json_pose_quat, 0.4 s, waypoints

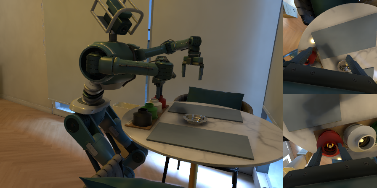R 272 148 829, -1 0 -100, 0 -100 0, 51. L 450 217 952, 0 0 -100, 86 -50 0, 110. Base. Camera 556 -1164 1159, -28 93 -24, 95 30 4
{"right": {"position": [0.272, 0.148, 0.829], "rotation": [0.000, -1.000, -0.001, 0.003], "gripper": 0.051}, "left": {"position": [0.450, 0.217, 0.952], "rotation": [0.002, 0.867, 0.498, 0.001], "gripper": 0.110}, "base": [0.000, 0.000, 0.000]}

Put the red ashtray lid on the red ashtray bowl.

{"right": {"position": [0.273, 0.147, 0.831], "gripper": 0.069}, "left": {"position": [0.450, 0.217, 0.951]}}
